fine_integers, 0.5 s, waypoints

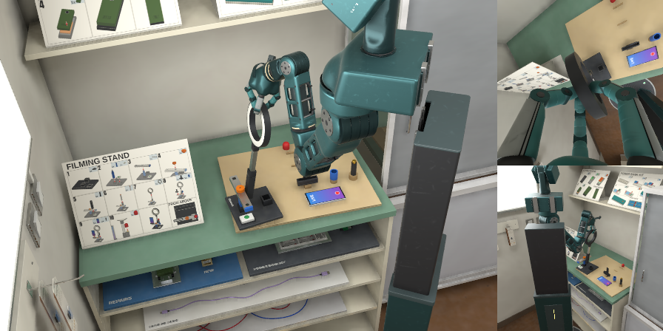R 430 -305 431, 32 -12 -94, -89 31 -34, 14, tips 0 -11 149, 22 13 153, -9 5 148. Base. Camera -136 1002 1375, 33 -70 -64, -93 -37 -7
42965,-30523,43111,-16894,23701,-4248,1440,0,-1055,14861,2245,1296,15318,-869,502,14772,0,0,0

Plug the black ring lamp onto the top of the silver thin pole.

42999,-30480,43149,-16890,23686,-4257,4,0,-462,14508,-105,-104,14065,5,-12,14253,0,0,0
